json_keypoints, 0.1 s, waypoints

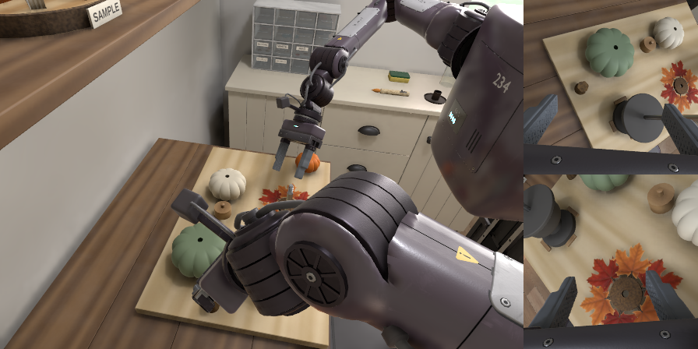R 419 -120 138, 24 62 -75, 67 -67 -33, 72. L 498 236 262, 29 -53 -80, -54 -78 32, 110. Camera 445 497 649, 5 -75 -66, -99 -11 5
{"right": {"points": [390.1, -194.3, 227.6, 388.8, -89.6, 153.2, 450.2, -150.9, 122.5]}, "left": {"points": [462.8, 299.5, 357.8, 462.6, 185.5, 282.9, 533.3, 286.5, 241.7]}}

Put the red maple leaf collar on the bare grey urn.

{"right": {"points": [394.6, -196.4, 147.0, 362.4, -98.5, 70.2, 453.3, -112.3, 69.5]}, "left": {"points": [477.2, 322.9, 335.9, 439.3, 222.8, 251.3, 563.3, 261.9, 249.3]}}
